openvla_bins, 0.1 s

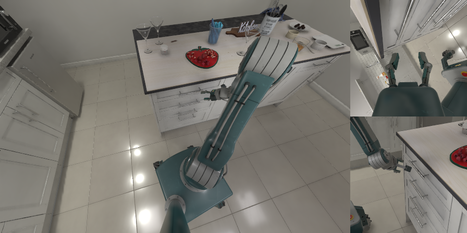R 194 -140 790, -65 -5 76, 51 71 48, 42. Base. Camera 708, 0 -52 -85

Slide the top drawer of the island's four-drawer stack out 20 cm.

123 127 137 130 124 142 152 128 128 128
